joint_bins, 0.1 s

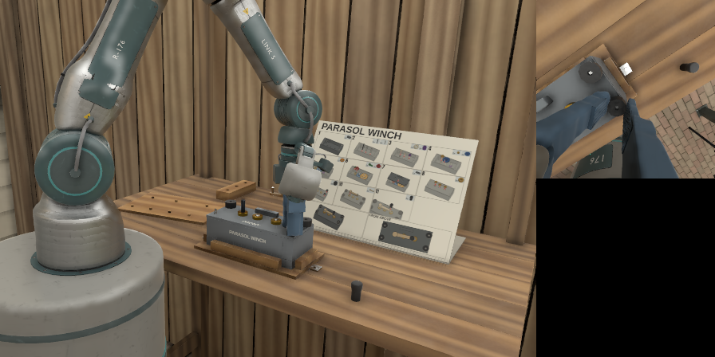R joints 26 18 126 -9 36 -162, 394 -201 97, -5 -7 -100, -60 -79 9, 26. Torso joints 169. Base. Camera -322 -802 465, 70 66 -27, 70 -72 4

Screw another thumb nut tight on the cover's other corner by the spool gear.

129 128 129 130 128 147 60 128 128 128 128
